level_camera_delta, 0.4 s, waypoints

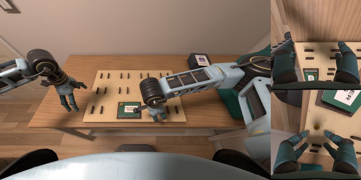R 105 470 184, 25 97 7, -30 0 95, 44, tips 18 -30 131, 19 30 131, -19 30 131, -19 -30 131. L -292 429 244, 0 100 0, 1 0 100, 112, tips 19 65 131, 19 -65 131, -19 -66 131, -19 65 131. Base. Head 0 56. Camera 539, 0 83 56, 100 0 0

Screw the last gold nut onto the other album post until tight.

R496526502500500500470t501517499i500484500m500483499r500516500 L500500500500500500500t500500500i500500500m500499500r500500500 B500500500
